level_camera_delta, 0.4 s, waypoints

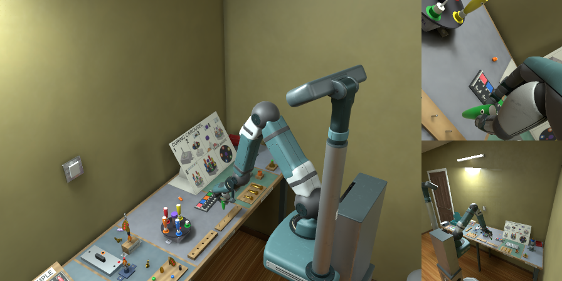R 6 1199 1477, 14 96 24, -86 0 51, 5, tips 15 33 124, 15 62 125, 6 44 67. Base. Camera 1317, -2 51 86, 100 4 0

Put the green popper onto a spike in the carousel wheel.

R422462462500480499495t500509498i501493498m500500496 B500500500
